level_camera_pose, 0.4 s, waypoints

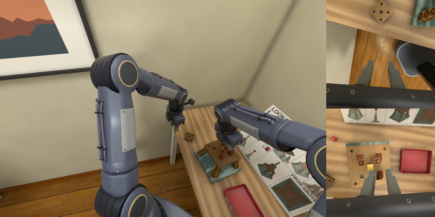R 291 581 346, 30 95 -5, 36 -16 -92, 21. L 59 620 481, 0 100 0, 37 0 -93, 30. Base. Camera 800, 0 71 71, 100 0 0
R573645337530595495536484408021 L515655370500600500537500407030 B500500500

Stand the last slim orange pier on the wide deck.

R589632325530595498534487407031
